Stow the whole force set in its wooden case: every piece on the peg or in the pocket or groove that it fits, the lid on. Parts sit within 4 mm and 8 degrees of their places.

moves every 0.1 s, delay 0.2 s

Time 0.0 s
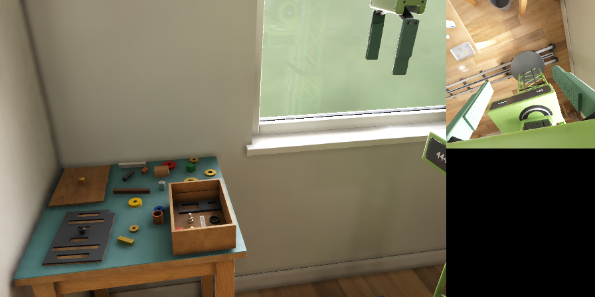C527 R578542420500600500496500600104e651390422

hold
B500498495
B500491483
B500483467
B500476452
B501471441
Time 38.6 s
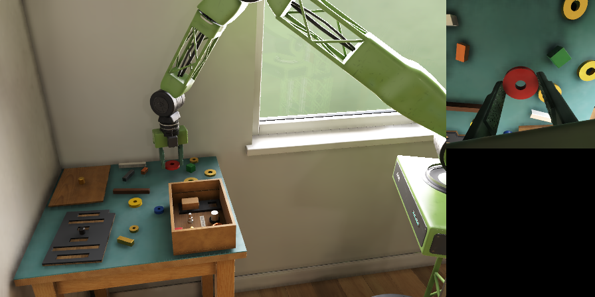C527 R461658527499600501594501534052e526502503

R514478452499492499500
R515479452499492500500
R515482451500491500500
R516483450500490499500
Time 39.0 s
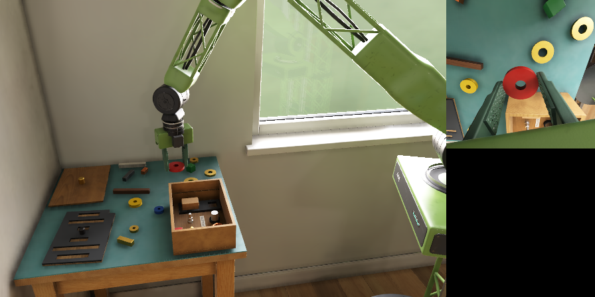C527 R467648505499600500589500545052e531490488

R516487449499489499500
R516491449499488500500
R515497451500488500500
R514505454500488499500
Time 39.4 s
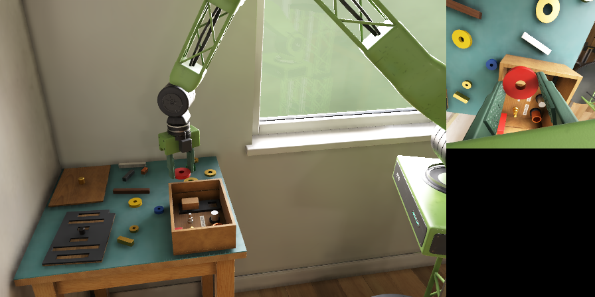C527 R474642482499600500580500560052e536481473

R511516463500489499500
R508524473499490500500
R505534484499493500500
R502539493500496500500
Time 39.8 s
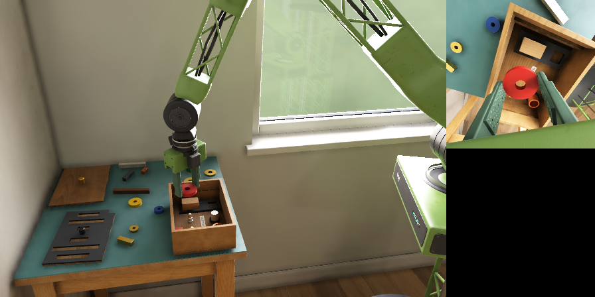C527 R478648465500600500569500572052e533483462

R501534498500498500500
R501524500
R500512500
hold
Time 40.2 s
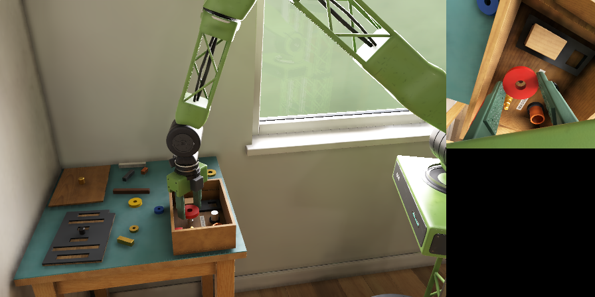C527 R479663464500600500566500575052e524493461

hold
hold
hold
R501502500
R501503500
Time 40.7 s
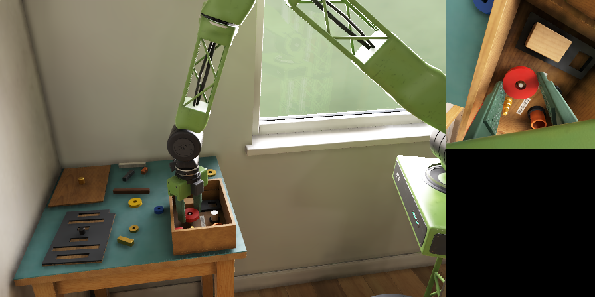C527 R479664463500600500566500575052e524494461

R500505500
R500505500
R500505500
R500505500
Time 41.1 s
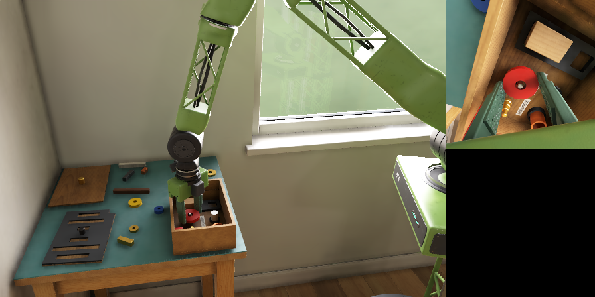C527 R479665463500600500566500575052e522495461

R500505500
R500506500
R500505500
R500505500
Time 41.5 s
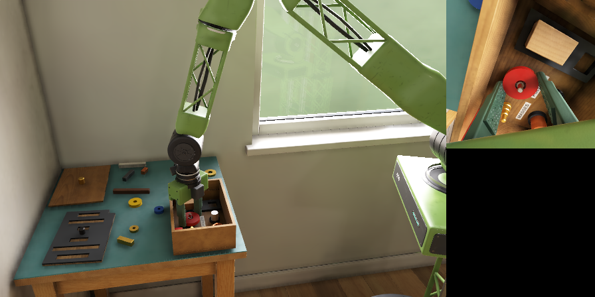C527 R479668463500600500566500575052e521497461

hold
hold
hold
hold
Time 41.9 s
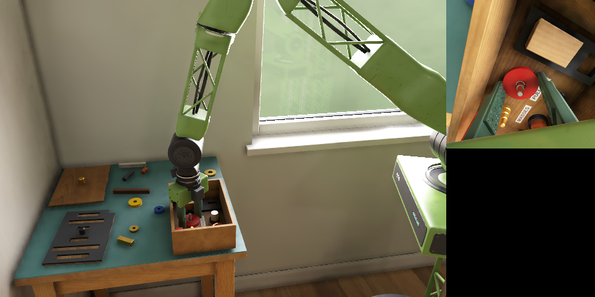C527 R479669463500600500566500575052e520498461

R500501500500500500510
R500501500500500500508
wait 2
R500499500
R500490500
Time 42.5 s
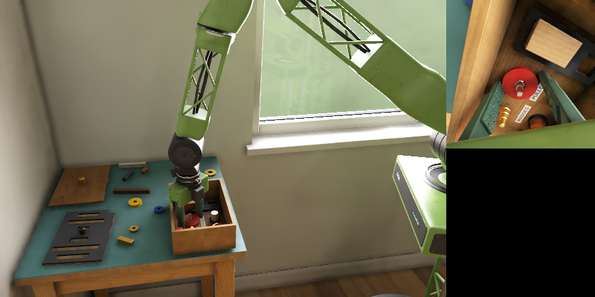C527 R479669464500600500566500575060e520498462

R500478500
R500466500
R500461500
R500463505
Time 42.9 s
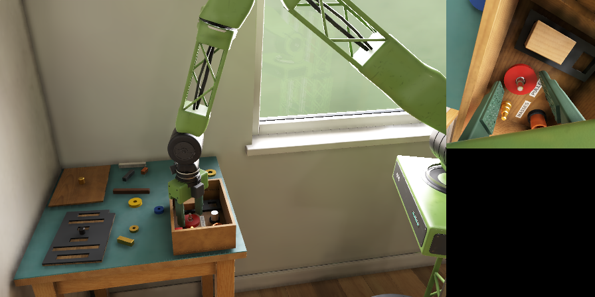C527 R479663464500600500566500575060e526491461

R499470512
R497480525
R497486536500499500500
R497492545
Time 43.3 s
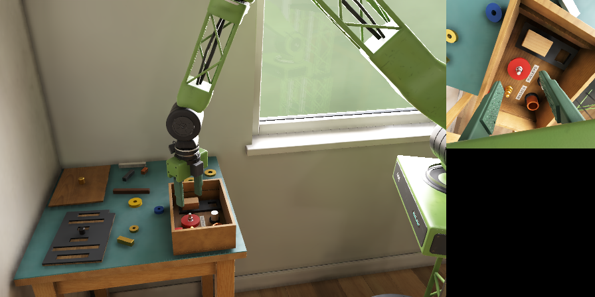C527 R479648467500600500566500575060e534482465

R496496549500500500475
R496500551
R496503551
R496505551
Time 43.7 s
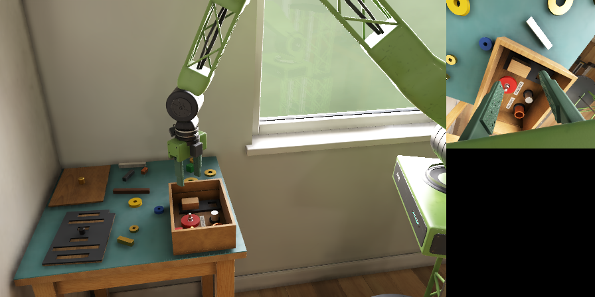C527 R478644488500600500566500575054e536482479

R496507551
R496508551
R497511551
R496514550
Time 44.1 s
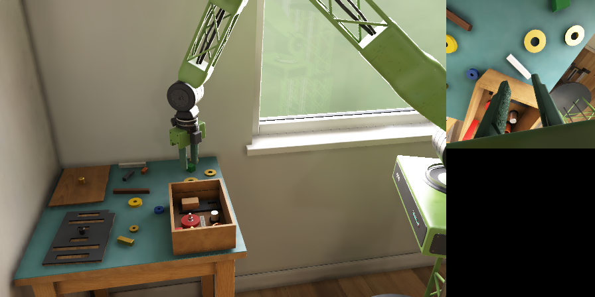C527 R476647510500600500566500575035e536487494

R496516548
R497519543501499500500
R497521537
R498521524
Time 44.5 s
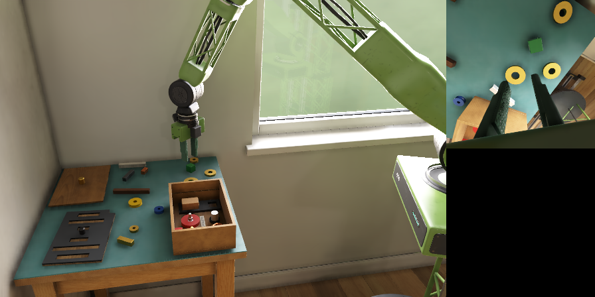C527 R475653532500600500565500576035e534495509

R499517512
R500510504
hold
hold
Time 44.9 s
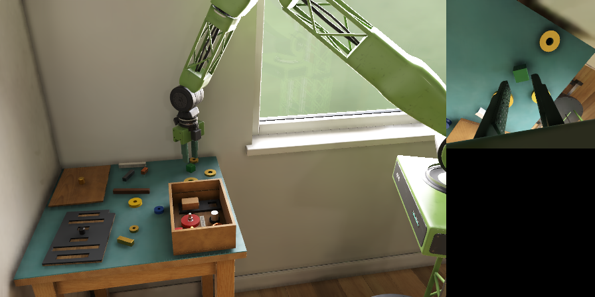C527 R475662541500600500565500576035e531501515

hold
R500507500500501500500
R500513500499502500500
R500516500
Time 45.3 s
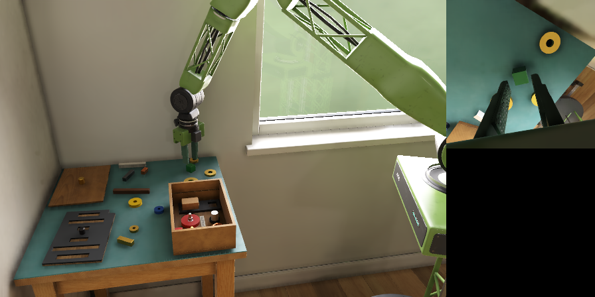C527 R475662541500600501565500576035e531502515

R500514500500501500500
R500510499
R499506500
R500503500
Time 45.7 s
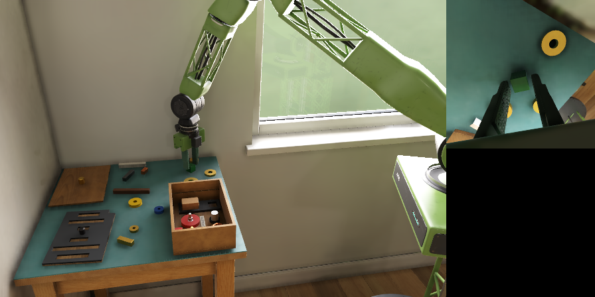C527 R475669541500600500567500574035e528506516

hold
hold
R500500500500500500479
hold
